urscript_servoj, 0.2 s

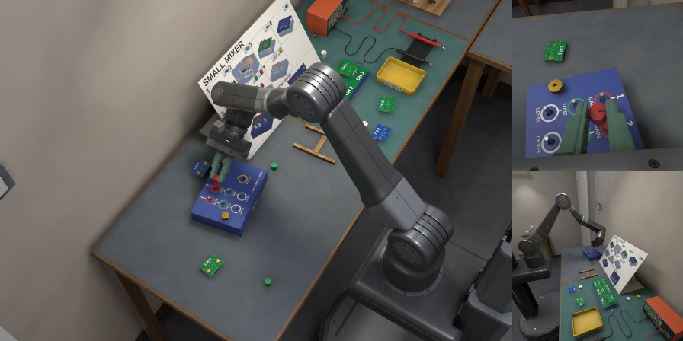R joints 6 53 67 50 78 63, 619 71 117, -6 76 -65, 100 5 -3, 17. Torso joints 450. Base. Camera -75 752 1652, 34 -41 -85, -83 -56 -6
servoj([0.0991, 0.9257, 1.1646, 0.8784, 1.3610, 1.0975])
rq_move(216)
set_torso([0.450])
set_base([0.000, 0.000, 0.0000])

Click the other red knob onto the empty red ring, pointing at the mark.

servoj([0.0748, 0.9649, 1.0892, 0.8315, 1.4316, 1.0496])
rq_move(255)
set_base([0.000, 0.000, 0.0003])
